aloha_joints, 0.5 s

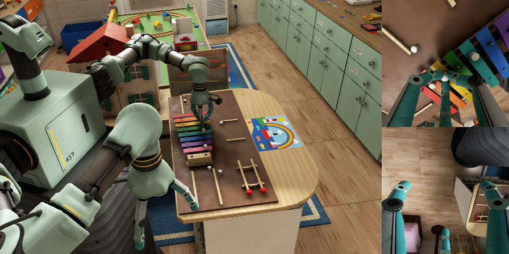R joints 103 36 -77 111 -121 133 120, 427 -148 298, 0 0 -100, 0 100 0, 142, tips 0 -82 147, 71 41 147, -71 41 147. L joints 107 100 -118 116 -127 97 -88, 284 526 69, 0 -1 -100, 25 -97 1, 8, tips 0 12 146, 12 -7 146, -10 -5 146. Torso joints 337. Base. Camera 701 -541 863, -33 74 -59, 93 35 -7
[1.864, 1.738, -2.054, 2.026, -2.213, 1.699, -1.530, 0.06, 0.000, 0.012, 0.146, 0.012, -0.007, 0.146, -0.010, -0.005, 0.146, 1.805, 0.620, -1.347, 1.933, -2.106, 2.314, 2.097, 1.00, 0.000, -0.082, 0.147, 0.071, 0.041, 0.147, -0.071, 0.041, 0.147, 0.337, 0.000, 0.000, 0.000]

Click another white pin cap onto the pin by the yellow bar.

[1.848, 1.729, -2.091, 2.014, -2.202, 1.633, -1.502, 0.06, 0.000, -0.007, 0.134, -0.012, 0.008, 0.128, 0.013, 0.008, 0.129, 1.805, 0.618, -1.348, 1.931, -2.107, 2.314, 2.096, 1.00, 0.000, -0.082, 0.147, 0.071, 0.041, 0.147, -0.071, 0.041, 0.147, 0.337, 0.000, 0.000, 0.000]
